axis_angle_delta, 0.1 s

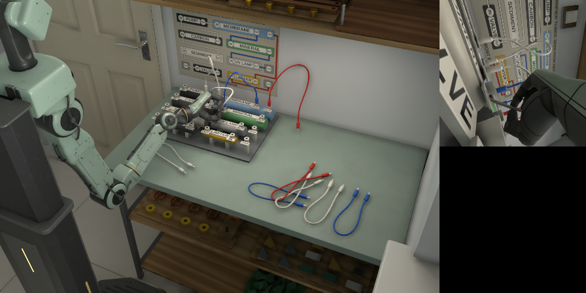R 719 -198 104, 48 -69 -53, 80 11 59, 0, tips 22 44 130, 25 65 132, 8 52 89, -13 48 80. Base. Camera -678 -902 1249, 67 35 -65, 43 -90 -4

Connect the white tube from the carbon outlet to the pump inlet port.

position: -0.2 -0.5 1.0; gripper: 0.0; thumb: 0.0 0.5 -0.3; index: 0.1 -0.6 -0.3; middle: 0.0 0.0 -0.1; ring: 0.0 0.0 -0.1
